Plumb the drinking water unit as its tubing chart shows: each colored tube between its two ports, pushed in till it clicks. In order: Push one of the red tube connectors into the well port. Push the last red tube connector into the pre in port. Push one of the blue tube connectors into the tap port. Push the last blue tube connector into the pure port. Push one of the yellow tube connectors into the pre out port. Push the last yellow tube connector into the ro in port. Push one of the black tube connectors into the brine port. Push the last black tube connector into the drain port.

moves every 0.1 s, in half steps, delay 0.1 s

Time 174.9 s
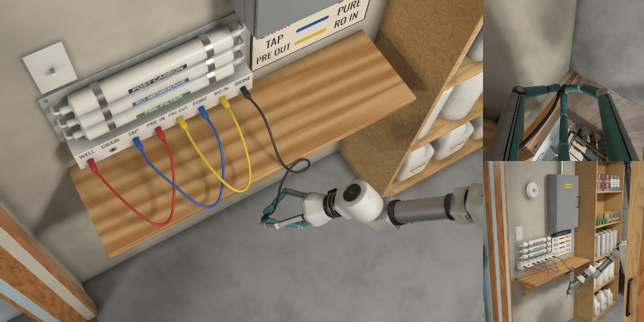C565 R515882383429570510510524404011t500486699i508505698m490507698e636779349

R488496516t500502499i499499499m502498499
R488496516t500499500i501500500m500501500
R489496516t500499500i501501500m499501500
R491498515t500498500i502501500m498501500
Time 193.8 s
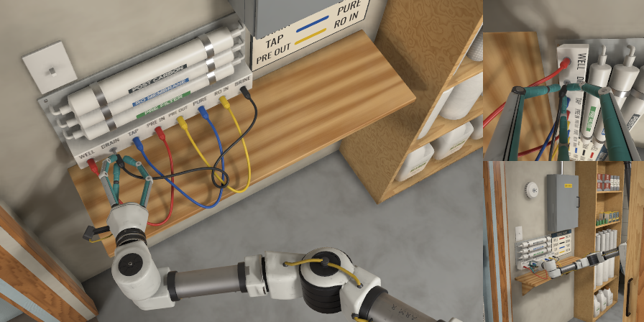C565 R431808388475527593540415535019t500485699i514508699m486508699e540788318

R521502478513488505500t500496501
R520502476511488506500i499500500
R518502481511488506500t500498500
R510500487509492505500t500500499
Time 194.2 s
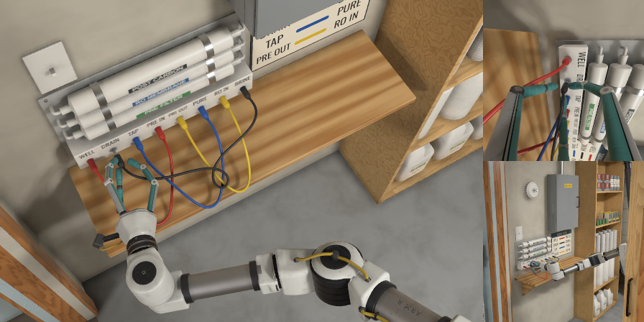C565 R433808385468520593540414532026t500480700i517510700m484509700e546792322

R506500493t500504500i497498500m503498500
R500498496t500509500i495497500m505497500
R499498498t500506500i495497500m505497500
R498498501t500507500i495497500m505497500
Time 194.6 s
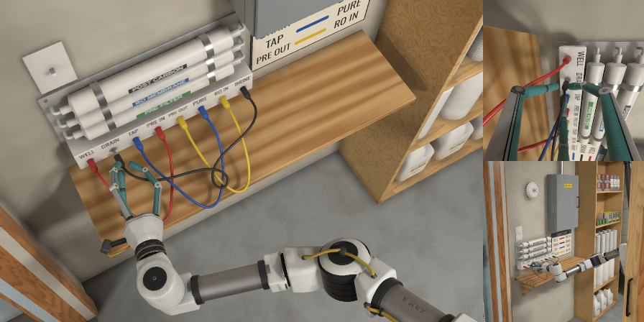C565 R434808384465516592541414531019t500484700i513508700m486508700e550793324

Rt500504499i496497499m504498499
R497498503t500509497i490494496m510495496
Rt500501500i497498500m502499500
R496498506t500501500i498498499m501499500
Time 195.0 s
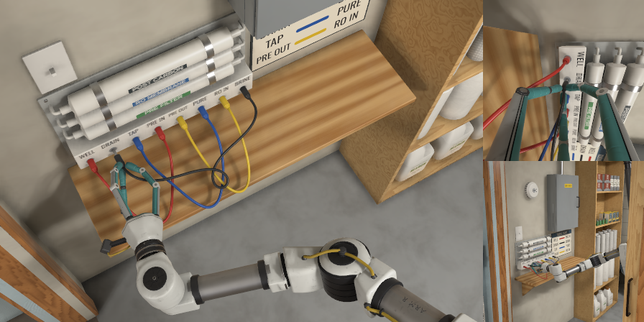C565 R434808384465516592541414530007t500491699i510506700m492505699e550793324

R495496509t500506498i491495497m507496497
R492496512t500508497i490494496m509495496
R492496517
R491496519
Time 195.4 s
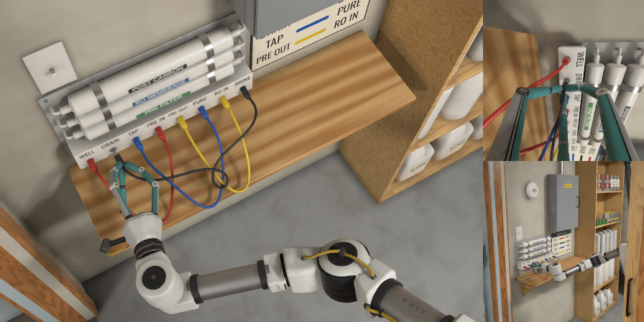C565 R433808385465516592541414530007t500491699i508506699m491505699e549793324

R490496522
R490496522
R490498526
R489498529
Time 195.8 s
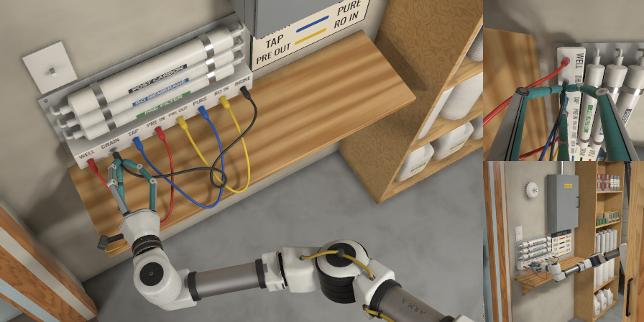C565 R432807386464516592540414531006t500491699i508505699m491504699e548792323

R489498529e488484497
R490498526
R493498523
hold
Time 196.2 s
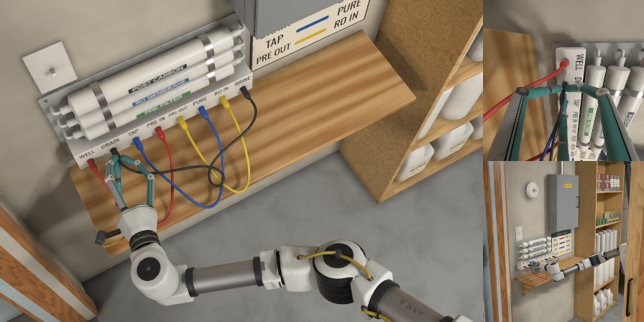C565 R431807389464516592540414531007t500491699i508505698m491504699e547791323

hold
hold
R499500512t500507498i493495498
R502498504t500503499i497497499m506498499
R504498500t500496500i504501501m499502500
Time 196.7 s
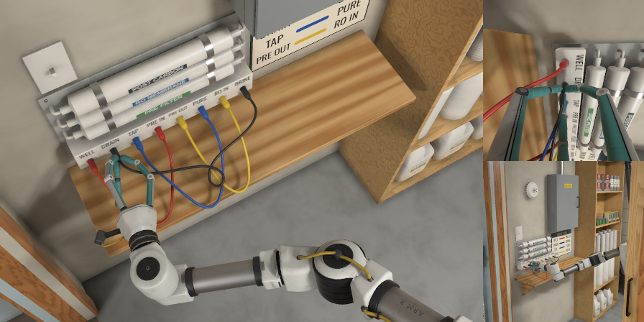C565 R430807389464516592540414531007t500491699i507505698m490504699e546791323

R505496498t500491501i508504502m494505501
R508488494t500491501i509504502m493506501
R511478484t500492501i508504501m494504501
R515462474496498502500t500495500i503501500
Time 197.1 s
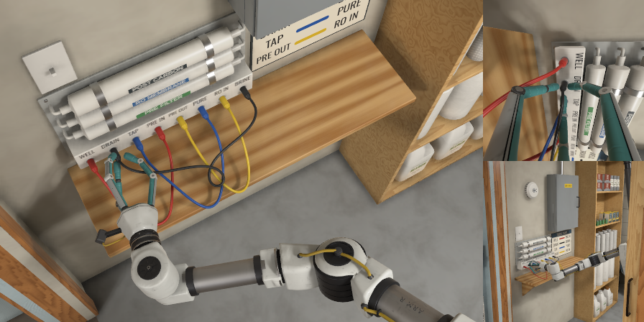C565 R431807389465516592541414531023t500482700i515509700m485509699e547791323

R520454467491498504500
R528448459482498508500i499500500e527494527
R538448453474498511500e533498529
R550448450465498515500t500502500e541504532
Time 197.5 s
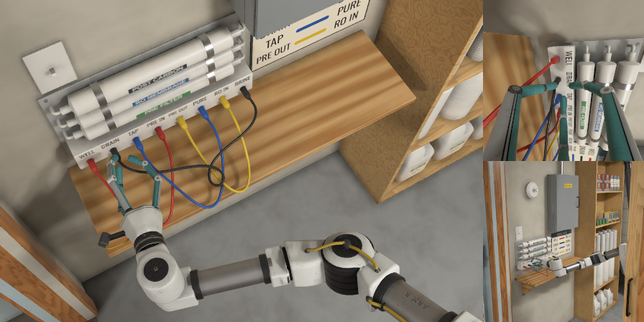C565 R435800384463521591542417537028t500478699i517510700m483510700e551791327

R561450451459496516500t500498500i503502500m497502500e548512529
R570450456455496518500t500493500i508505500m492504500e552514527
R574448461455496518500t500488500i511507500m488506500e550516524
R575450462455498518500m491505500e546516521
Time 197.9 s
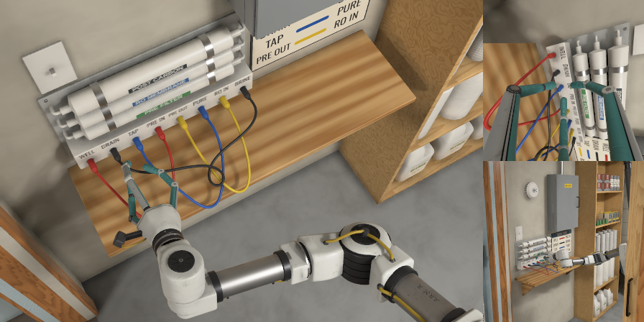C565 R444794376458538583548432555039t500474700i522513700m478513700e558792332

R572452466456498515500t500495500
R563456470462498513500
R550460475470498511500
R534470483479498507500
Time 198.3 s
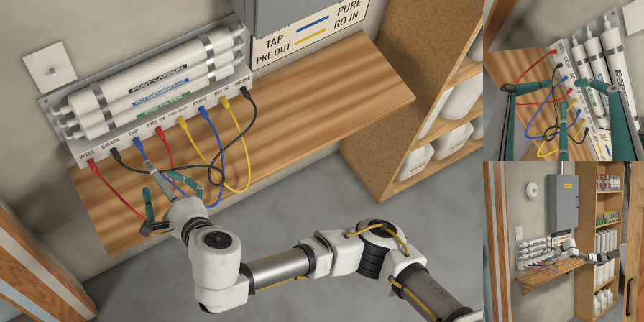C565 R455787370453552571552452570054t500467700i528517700m471517700e566795335

R519478489486500504500
hold
hold
R501496497
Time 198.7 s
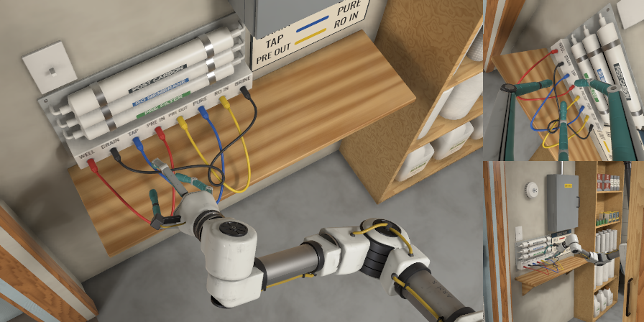C565 R459784368451556567553459574054t500467700i528517700m471517700e567795335

R501498497500500500500
hold
hold
hold
hold
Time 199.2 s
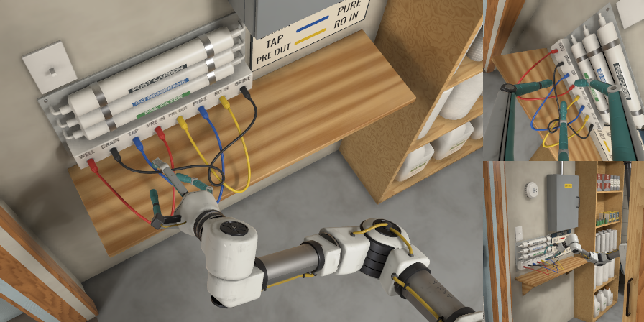C565 R459784368451556567553459574054t500467700i528517700m471517700e567795335

hold
hold
hold
hold
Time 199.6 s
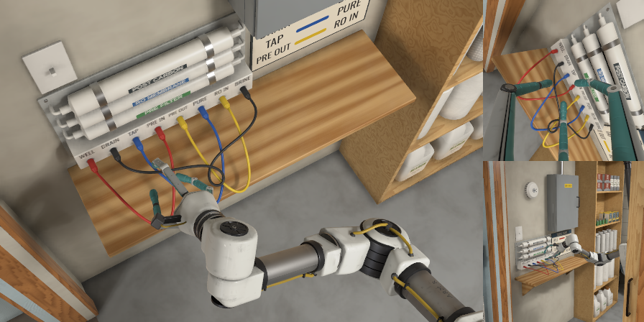C565 R459784368451556567553459574054t500467700i528517700m471517700e567795335

hold
hold
hold
hold
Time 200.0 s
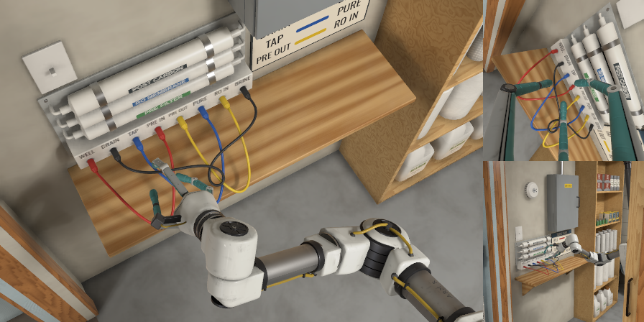C565 R459784368451556567553459574054t500467700i528517700m471517700e567795335

done
